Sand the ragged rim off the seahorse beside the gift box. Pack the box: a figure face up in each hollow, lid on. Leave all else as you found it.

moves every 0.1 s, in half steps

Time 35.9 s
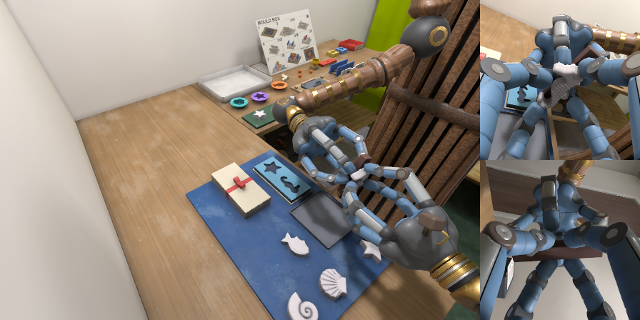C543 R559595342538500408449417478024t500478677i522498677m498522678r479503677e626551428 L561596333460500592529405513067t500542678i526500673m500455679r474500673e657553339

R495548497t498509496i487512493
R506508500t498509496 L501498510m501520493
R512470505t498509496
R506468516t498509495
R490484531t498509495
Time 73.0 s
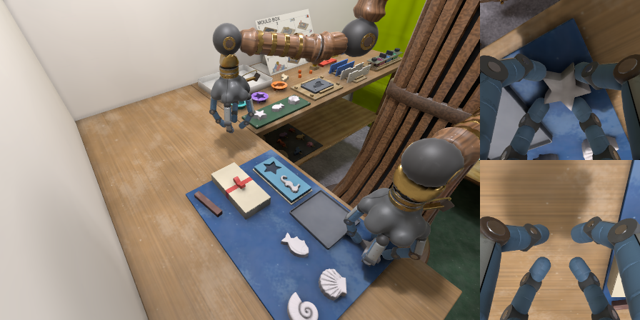C543 R490620431500600500483500401043t500469679i531500679m500531679r469500678e595557453 L578639322500600500579500438048t500534679i536500679m500467678r467500679e671558374

hold
Lr515499493
Lt500490496
hold
L504498502
L503482503500502500500
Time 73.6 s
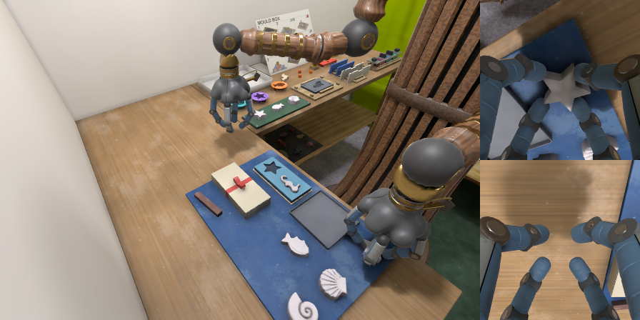C543 R490620431500600500483500401043t500469679i531500679m500531679r469500678e595557453 L578638322500600500579500438047t500534678i535500678m500467678r468501678e671558374

L497466508500506500500
L480458534500518500500
L460458560500528500500m501516493r514498494
L449470578500532500500
L444486585500534500500
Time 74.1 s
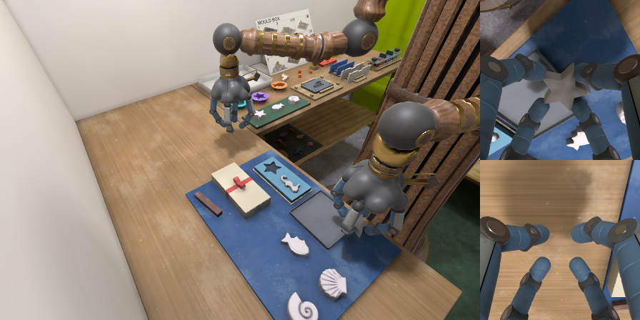C543 R490620431500600500483500401043t500469679i531500679m500531679r469500678e595557453 L568628336501600500563499423047t500534678i535500678m500467678r469501678e670558369

L443494583501534501500e462490370
L443496580501534501500
L447498576503532500500
L443496580503532500500
L442496579501532501500
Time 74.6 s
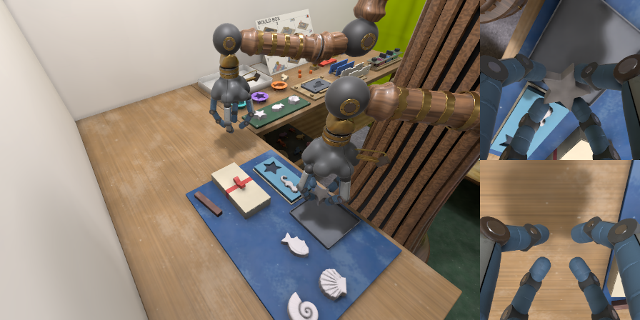C543 R490620430500600500483500401043t500469679i531500679m500531679r469500678e595557453 L551627358502600499536498407047t500534678i535500678m500467678r469501678e657554344

L440494583503532503500
L440494586504532502500
L438494587504534502500
L437496586501534501500i482500492r513497495
L437498586501534501500
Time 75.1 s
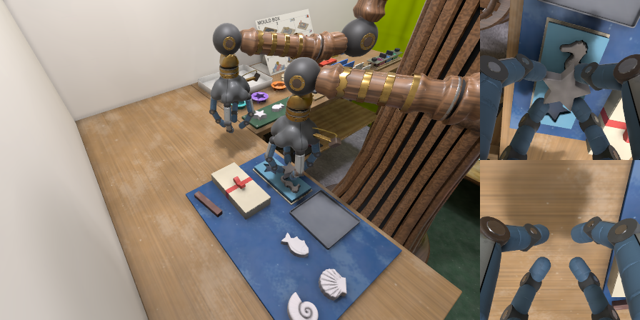C543 R490620431500600500483500401043t500469679i531500679m500531679r469500678e595557453 L533626382502600498505498400047t500534678i535500678m500467678r468500678e631544339

L442506579503532503500
L451518565503528503500
L471526542504520502500
R506500500 L488526519503512503500
L498520504
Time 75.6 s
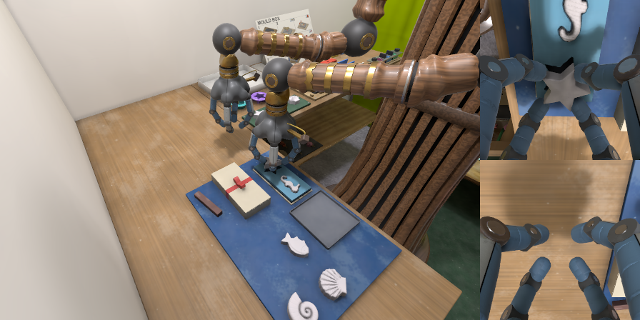C543 R490620431500600500483500401043t500469679i531500679m500531679r469500678e595557453 L524632395501600499485499401047t500534678i535500678m500467678r468500678e614536346

hold
hold
L504500499
hold
hold
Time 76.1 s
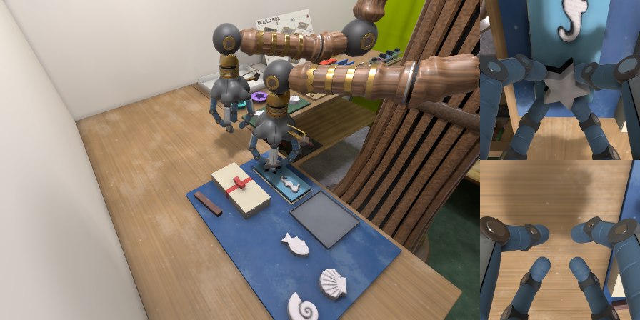C543 R490620431500600500483500401043t500469679i531500679m500531679r469500678e595557453 L524632394500600499486499401047t500534678i535500678m500467678r468500678e614536347

hold
L506500498
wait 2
L506500500
L506502500
L506506500i481500491m502516492
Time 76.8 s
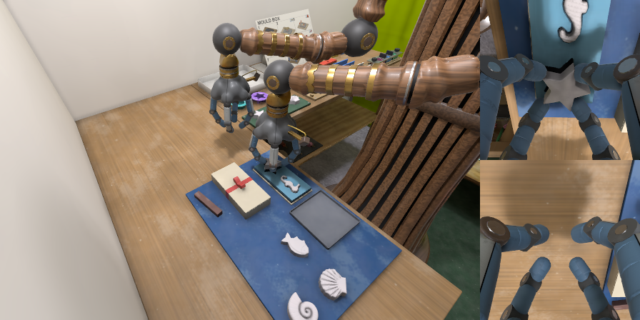C543 R490620431500600500483500401043t500469679i531500679m500531679r469500678e595557453 L524632394500600499486499401047t500534678i535500678m500467678r468500678e615536346

L506510500
L506512500
L506510498
L506508498
L504506499
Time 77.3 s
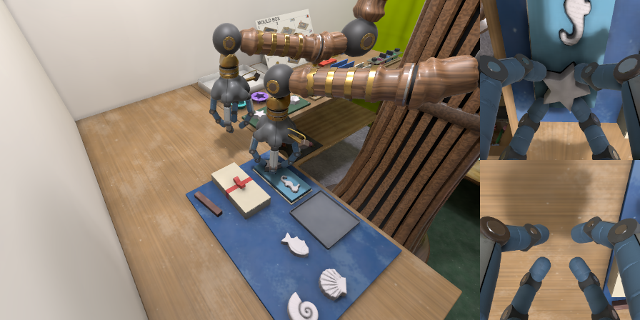C543 R490620431500600500483500401043t500469679i531500679m500531679r469500678e595557453 L524635394500600499486499401047t500534678i535500678m501467678r469500678e614536347

hold
L504502499
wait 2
Lt500495498i491500497m500509497r506499498
Lt500501500i499500500m500501500r501500500
L504500499i501500500m500499500r499500500
L504498499t500501500i501500500m500498500r498500500
Lt500502500i502500500m500498500r498499500
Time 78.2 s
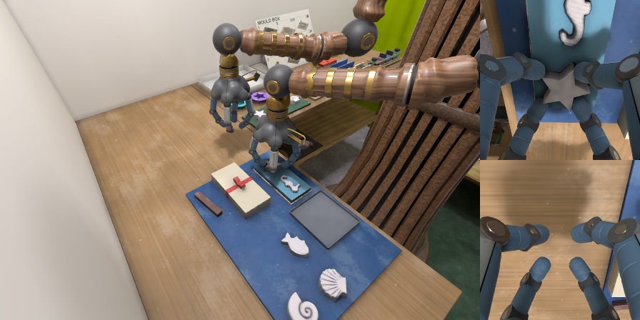C543 R490620431500600500483500401043t500469679i531500679m500531679r469500678e595557453 L524635394500600499486499401051t500536678i538500679m501464678r467501678e614536347

Lt500503500m500498500r497499500
Li502500500
Li501500500m500498500r496500500
L506498500501500499500t500501500m500498500r496500500
L504484499
L507470493t500501500m499498500e485486486
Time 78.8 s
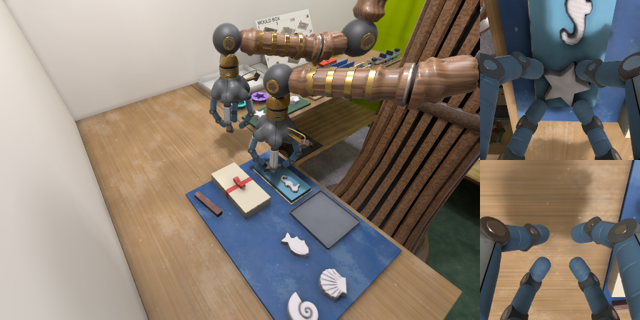C543 R490620431500600500483500401043t500469679i531500679m500531679r469500678e595557453 L524634395501600500486500401057t500539678i539500679m501462678r461500678e614536347

L521458476
R506500498 L537450454
R508500482 L552458435
R509500462 L558472424499500499500
R511500434 L561482419
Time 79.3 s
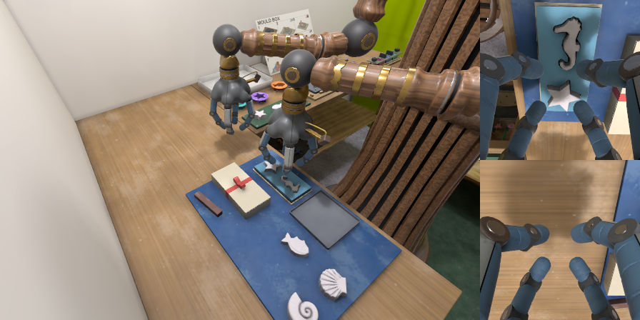C543 R491620427500600500483500401043t500469679i531500679m500531679r469500678e595557452 L534622381500600500486500401059t500539678i539500679m500460678r461500678e629542336

R512500411 L561486419
R512498399e476484419 L561488419r499500500e556514469
R513498397e478480415 L561488421e554510471
R515498396 L560488423e551510479
R514500399501500501500 L560490423e553514496
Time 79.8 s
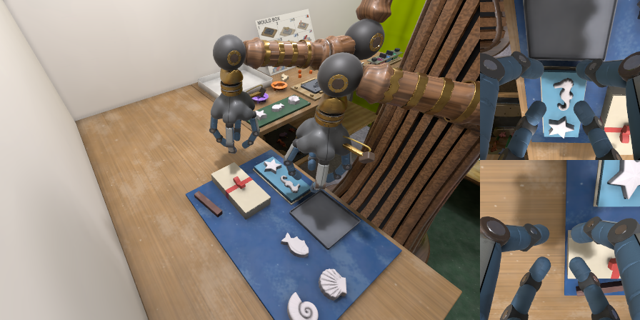C543 R493619400500600500483500401043t500469679i531500679m500531679r469500678e593554439 L548617360500600500486500401059t500539678i539500679m500460678r460500678e651549331

R514502399 L555492432
R513506397 L549494443
R511516410 L537496457
R510526427 L526498472
R508530458 L518502487
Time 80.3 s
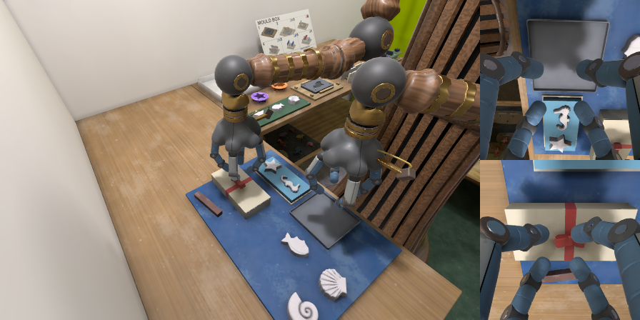C543 R496623374500600501483501401043t500469679i531500679m500531679r469500678e590549424 L558615346500600500486500401059t500539678i539500679m500460678r460500678e663552333

R505526482
R503518500 L507502502
hold
R504502504
hold
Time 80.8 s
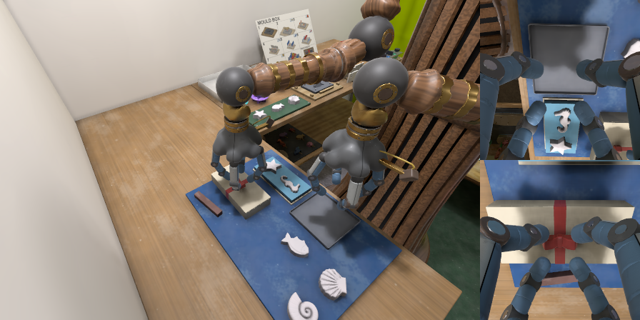C543 R496626371500600501483501401043t500469679i531500679m500531679r469500678e590549423 L559615346501600500486500401059t500539678i539500679m500460678r460500678e664552333

hold
R503508503
R501514501
R501518501499500499500
R503520503
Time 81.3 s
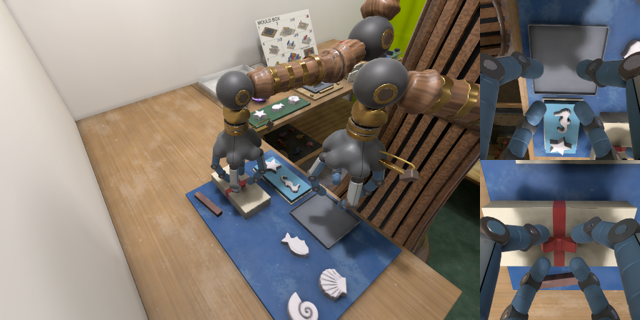C543 R496629371500600500483500401043t500469679i531500679m500531679r469500678e589549423 L559615345501600500486500401059t500539678i539500679m500460678r460500678e664552333

R504518504
R504512502
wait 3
R503502503
hold
R501504504
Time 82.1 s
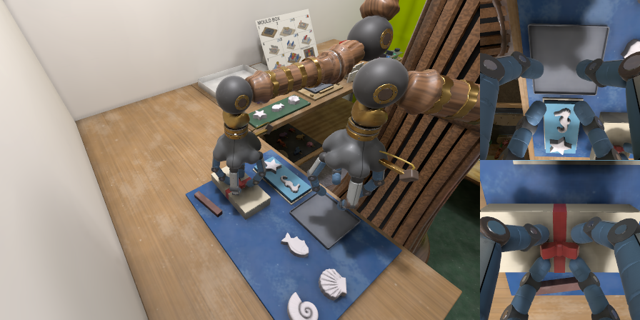C543 R496631371501600500483500401042t500469679i531500679m500531679r469500678e589549423 L559615345501600500486500401059t500539678i539500679m500460678r460500678e664552333

hold
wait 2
Rt500502500i498500500m500498500r501500500
Rt500504500i495500500m500496500r504500500
Rt500505500m500496500
Rt500505500i495500500m500495500r504500500
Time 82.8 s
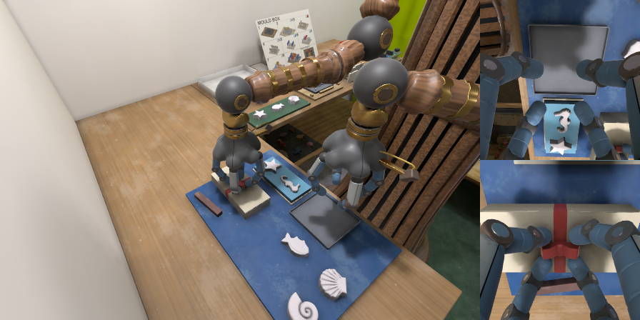C543 R496631371501600500483500401035t500473679i528500679m500528679r472500678e589549423 L559615345501600500486500401059t500539678i539500679m500460678r460500678e664552333

Rt500505500i495500500m500495500r504500500
Rt500505500i495500500m500495500r504500500
Rt500505500i495500500m500495500r504500500
Rt500499500i494500500m501500500r505500500
Rt500501499i498500499m500498499r501500499
Rt500506497i493500496m500492496r507500496
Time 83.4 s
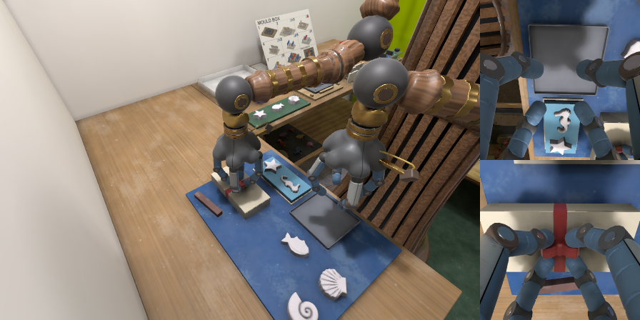C543 R496631371501600500483500401028t500477679i522500680m500524679r476500679e589549423 L559615345501600500486500401059t500539678i539500679m500460678r460500678e664552333

Rt500511495i487500493m500485493r513500493
Rt500513493i483500490m501481490r517499491
Ri485501492m502483491
Ri487503493r515497492
Rt500510495
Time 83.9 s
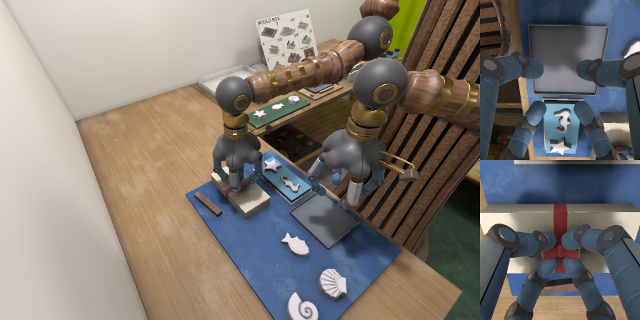C543 R495632371500600500483500401021t500480678i518498677m498521678r479502677e589549423 L559615345501600500486500401059t500539678i539500679m500460678r460500678e664552333

Ri488504494
hold
R503500503i488505494m503485492r514495493
R504488502
R507472505
R526456511
R553448520i488506493m504485492r514494492e523508511
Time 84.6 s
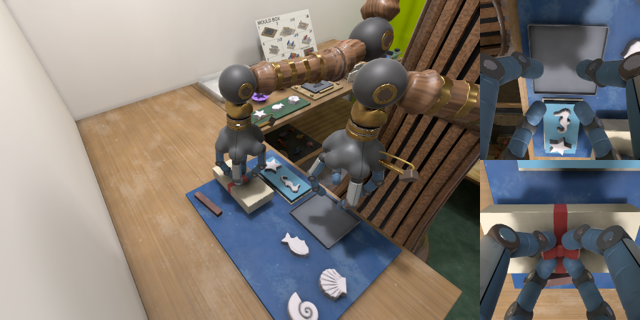C543 R498626372500600500483500401021t500480678i518498677m498521678r479502677e591550426 L559615345501600500486500401059t500539678i539500679m500460678r460500678e664552333

R575454527
R590466532
R594480537501502499500
R593492535i488507494r514493492
R580506530
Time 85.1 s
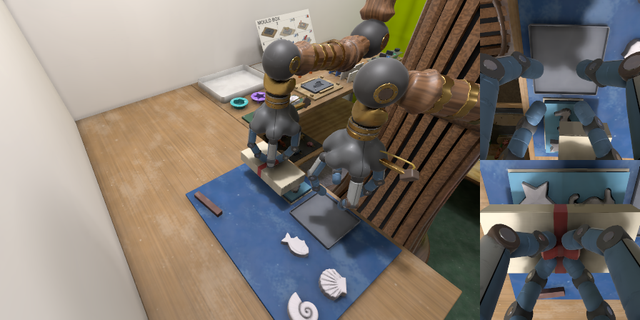C543 R523616380499600500483500402021t500480678i518498677m498521678r479502677e601557450 L559615345501600500486500401059t500539678i539500679m500460678r460500678e664552333

R562520525
R539526516
R517526507t499511494i488508493m505484491r514492492
R507516502501500499500
R504506502
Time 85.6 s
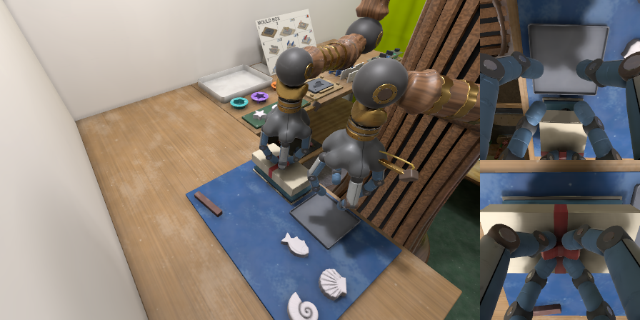C543 R529621383500600501483501402021t500480678i518499677m498521678r479501677e602558461 L559615345501600500486500401059t500539678i539500679m500460678r460500678e664552333

hold
Rt499510495i488509494m506484492r515491492
hold
R501506501
R501510501499498499500
R500512503
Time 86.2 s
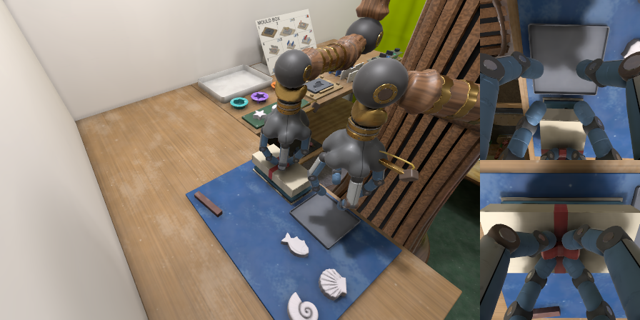C543 R529623383501600501484501401021t500480678i518499678m498521678r479501677e602558461 L559615345501600500486500401059t500539678i539500679m500460678r460500678e664552333

R501512504t499511495i488510493r515490492
R503512503t499511494m507485491
R504512502
R503512500
R501512501
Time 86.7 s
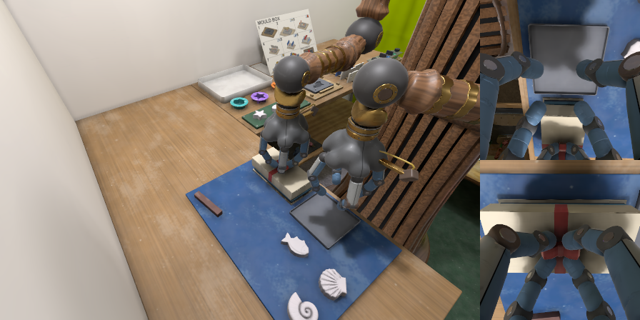C543 R529626383501600501484501401021t500480678i518499678m498521678r479501678e602558461 L559615345501600500486500401059t500539678i539500679m500460678r460500678e664552333

R503510503
R503510503
R503512500t499511494r515490491
R503512500t499511494m508485492
R503512503t499511494i489510493
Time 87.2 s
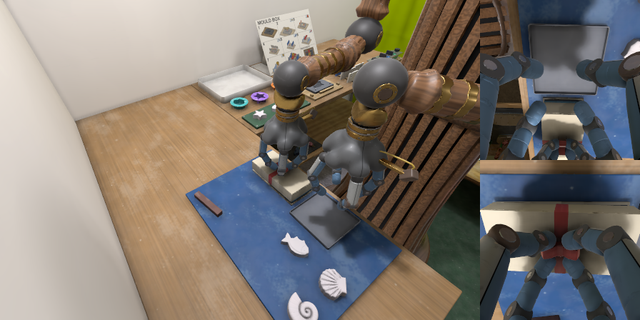C543 R529628383501600500484500401021t500479678i518498677m498520677r479500678e602558461 L559615345501600500486500401059t500539678i539500679m500460678r460500678e664552333

R503512503t499511493
R503510503t499512494m508486493
R503500503t498512493i489511494 L504500502
Rt498512494
Rt498512494
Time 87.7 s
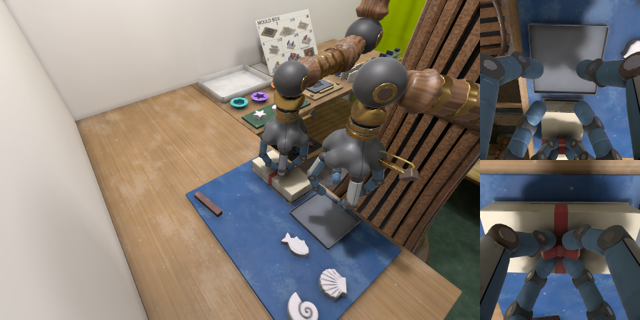C543 R529629383501600500484500401021t500480678i519499677m498521677r479501677e602558461 L559615345501600500486500401059t500539678i539500679m500460678r460500678e663552333

Rt498512494 L506502500
Rt498511494
Rt498511493m508485492
R503498500t498511493m509485492
R501494501t498511494
R501486501t498511494
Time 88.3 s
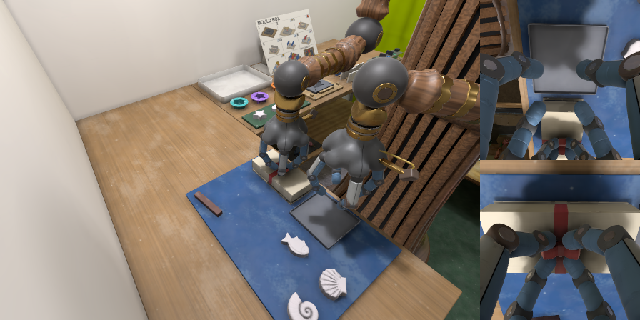C543 R529628383501600501484501401021t500480678i519499677m499521678r479501677e602558461 L559615345501600500486500401059t500539678i539500679m500460678r460500678e663552333

R503478503t498511494
R503474503t498511494
R503476503t498511494
R503482500t498511494
R503488500t498511494
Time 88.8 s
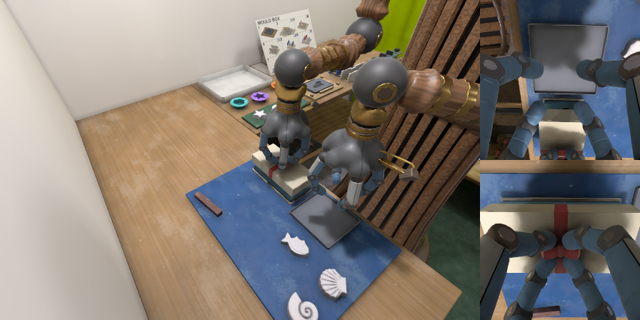C543 R529622383501600500484501401021t500480678i519499677m499521678r479501677e602558461 L559614346501600500486500401059t500539678i539500679m500460678r460500678e663552333

R501496501t498511494
Rt498512494m509485492
Rt498512494
R503500503t498512494
Rt498511494
R503504503t498511494m510485492
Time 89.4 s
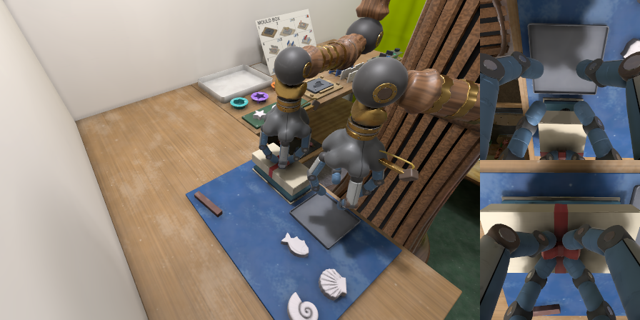C543 R529621383501600501484501401021t500480678i519499677m499521678r479501677e602558461 L559615345501600500486500401059t500539678i539500679m500460678r460500678e663552333

R503508500t498511494
R503512500500502503500t498512494
R504512502t498512494
R504512502t498512494
R503512500t498511494
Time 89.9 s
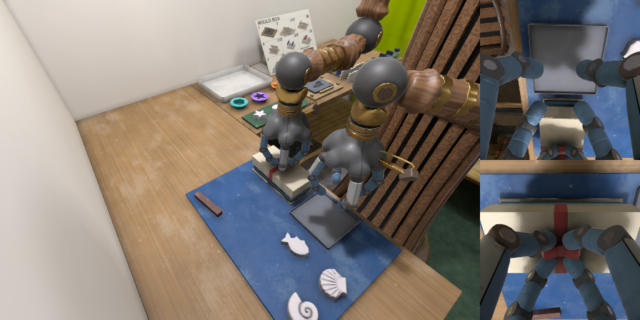C543 R529624383500600501483501402021t500480678i519499677m499521678r479501677e602558461 L559615345501600500486500401059t500539678i539500679m500460678r460500678e663552333

R503512500t498511494
R501510501t498511494
R503512503t498512494
R503512503t498512494
R503512503t498512494
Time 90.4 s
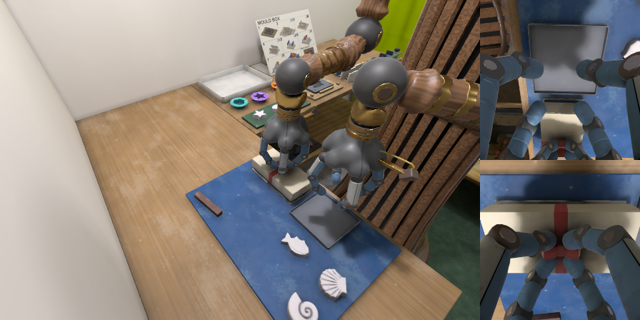C543 R529627383500600501483501401021t500480678i519499677m499521678r479501677e602558462 L559615345501600500486500401059t500539678i539500679m500460678r460500678e663552333

R501510501t498512494
R503512500t498512494
R503512500t498512493
R503510503t498512493
R503506503t498512493
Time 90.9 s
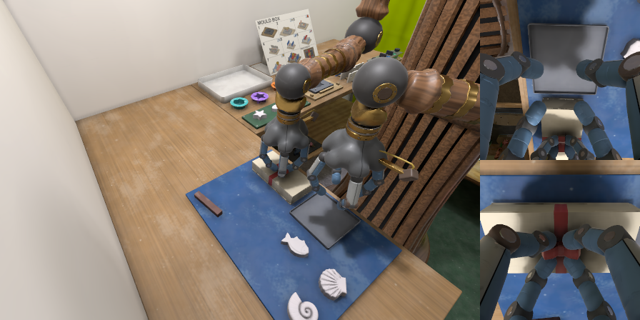C543 R529630383500600501483501401021t500480678i519499677m499521678r479501677e602558462 L559615345501600500486500401059t500539678i539500679m500460678r460500678e663552333

R501506501t498511494
R501506501t498511494
Rt498511494
R503500503t498511494 L504500502
Rt498511494
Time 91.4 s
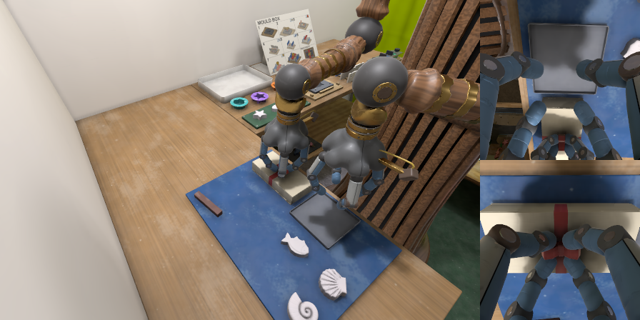C543 R529630383500600501483501401021t500480678i519499677m499521678r479501677e602558461 L559614346501600500486500401059t500539678i539500679m500460678r460500678e663552333

Rt498512493
Rt498512493 L506502500
Rt498512493
Rt498512493
Rt499506497i494504497m504492496r507496496
R501502501t500500501i499500500m500499500r501500500
Rt500499500i501500500m500501500r499500500
R501498501t500498500i502501500m501502500r499499500
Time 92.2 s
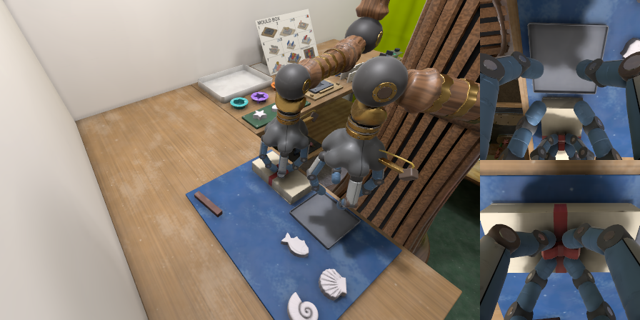C543 R529630383500600501483501401024t500479678i520498678m498522678r477503678e602558462 L559614346501600500486500401059t500539678i539500679m500460678r460500678e663552332

R501490501t500498499i503501499m501502499r498499499
R501478501t500497500i503501500m501503500r498499500
R501458504t500491500i510502501m502509500r491498500
R500434508t500490500m502508501r491498501
R490422519t500494500m501505501r494499501
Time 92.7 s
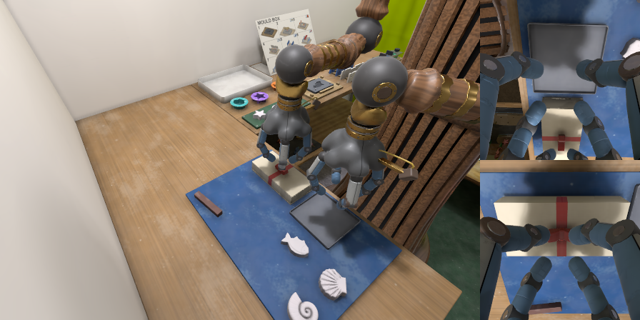C543 R529618384500600500483500401042t500469678i529500678m500531678r469500678e602558462 L558614346501600500486500401059t500539678i539500679m500460678r460500678e663552332

R478424536
R470436545
R470452545
R478468536
R486480526
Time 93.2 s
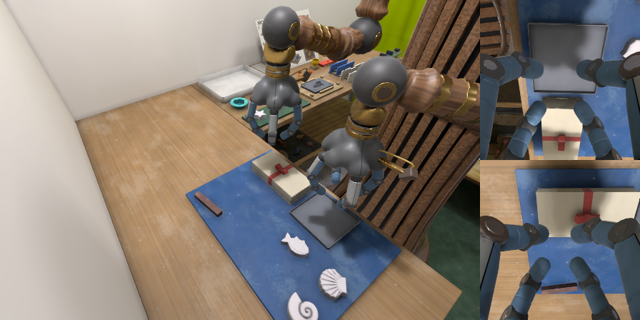C543 R521604394500600500483500401043t500468678i531500678m500531679r468500679e601558461 L558614346501600500486500401059t500539678i539500679m500460678r460500678e663552332

R495490515
hold
hold
R501502501
hold
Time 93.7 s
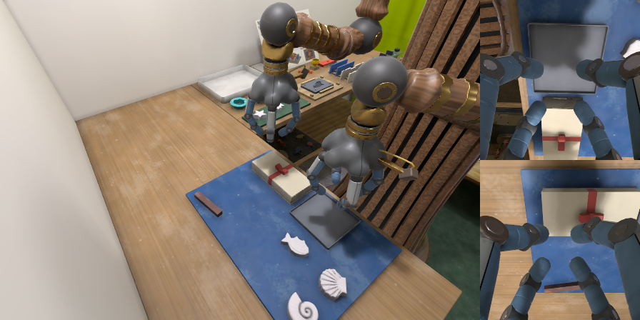C543 R521603395500600500483500401043t500468678i531500678m500531679r468500679e601558461 L558614346501600500486500401059t500539678i539500679m500460678r460500678e663552332

hold
hold
hold
hold
hold
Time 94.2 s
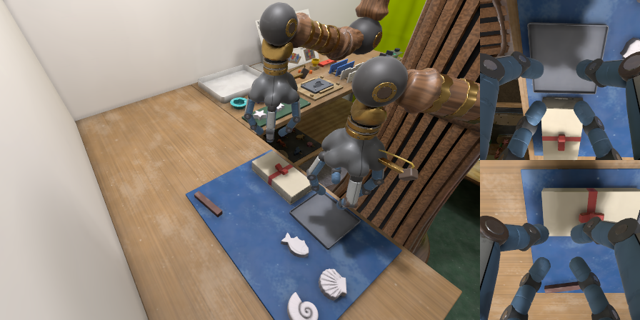C543 R521603395500600501483501401043t500468678i531500678m500531679r468500679e601558461 L558614346501600500486500401059t500539678i539500679m500460678r460500678e663552332

hold
hold
hold
hold
hold
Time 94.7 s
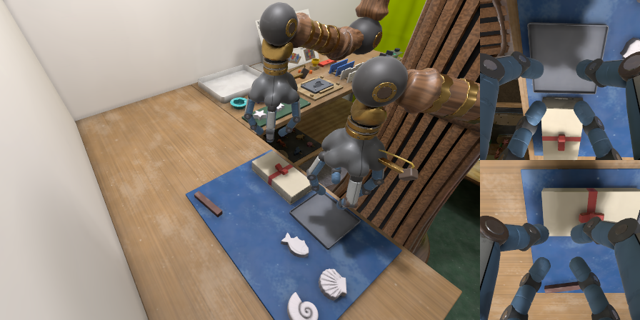C543 R521603395500600501483501401043t500468678i531500678m500531679r468500679e601558461 L558614346501600500486500401059t500539678i539500679m500460678r460500678e663552332

done
